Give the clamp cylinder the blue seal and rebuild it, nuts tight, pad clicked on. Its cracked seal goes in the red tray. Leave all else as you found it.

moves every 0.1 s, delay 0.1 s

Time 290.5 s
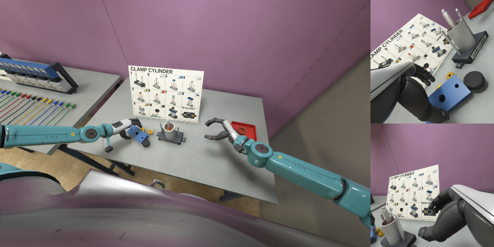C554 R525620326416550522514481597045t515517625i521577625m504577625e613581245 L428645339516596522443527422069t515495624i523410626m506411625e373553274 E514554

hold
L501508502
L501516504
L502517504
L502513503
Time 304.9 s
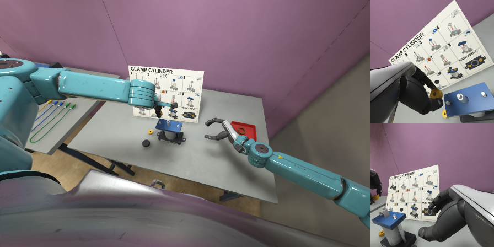C554 R525620326416550522514481597045t515517625i521577625m504577625e613582245 L472606339500600500515500401010t515471624i516436625m507455563e404546311 E514554

L542509489e546509516
L525520493500499500500e529512507
L510526497
L503524499
L501517500
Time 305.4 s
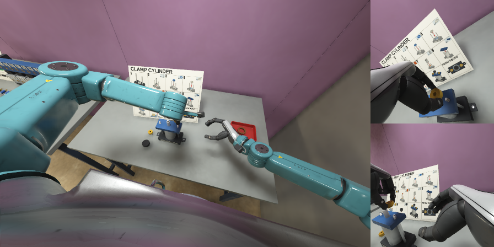C554 R525620326416550522514481597045t515517625i521577625m504577625e613582245 L490613335499600500519500402010t515471624i516436625m507455563e423552318 E514554

L500508500
hold
Lt503485496
hold
L500500500
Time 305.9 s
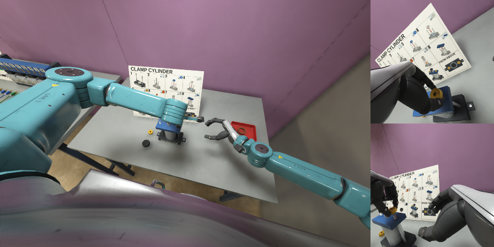C554 R525620326416550522514481597045t515517625i521577625m504577625e613582245 L490618335500600500518500402010t516471624i516436625m507455563e423555317 E514554

L500504500
L500508500
L500510500
L500509501
L500506500
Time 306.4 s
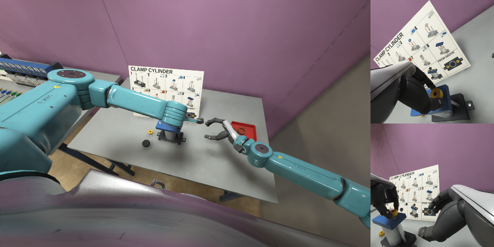C554 R525620326416550522514481597045t515517625i521577625m504577625e613582245 L490621335500600500518500402010t517471624i516436625m507455563e424556317 E514554

hold
L500500500
hold
L500500500500499500500
hold
hold
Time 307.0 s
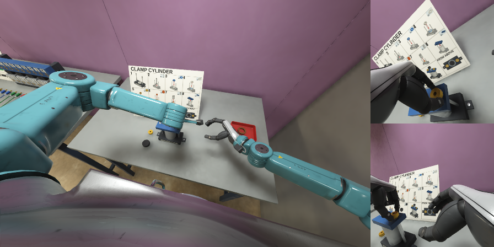C554 R525620326416550522514481597045t515517625i521577625m504577625e613582245 L490622335500600500519500402010t517471624i516436625m507455563e424557317 E514554

L500500500500523500500e481488498
L500500500500546500500
L500500500500556500500
L500501500499557500500e463476489
L500501499499557500500t500486496
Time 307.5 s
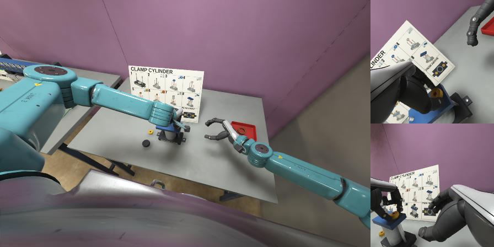C554 R525620326416550522514481597045t515517625i521577625m504577625e613582245 L490622335499600500468500405010t518471624i516435625m507455563e412551314 E514554

L500501499499554499500e489467498
L500500499499539499500
L500500500500522499500
L500500500500514499500
L500500499500512500500
